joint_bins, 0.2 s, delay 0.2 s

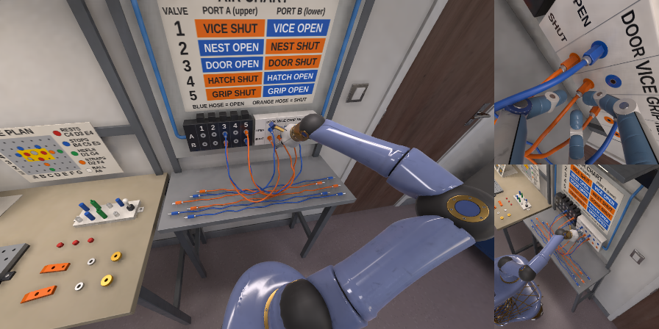R joints -95 -50 -78 107 -75 46 97, 612 -131 216, 75 0 -66, 34 -86 38, 23, tips 0 -23 146, 15 9 147, -16 9 146. Torso joints 425. Base. Head -10 41. Camera 23 136 617, 74 -13 -66, -18 -98 0

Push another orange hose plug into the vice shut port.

137 129 138 130 135 132 124 36 128 130 128 128 128 128 129 128 128 128 128 128 128 128 128
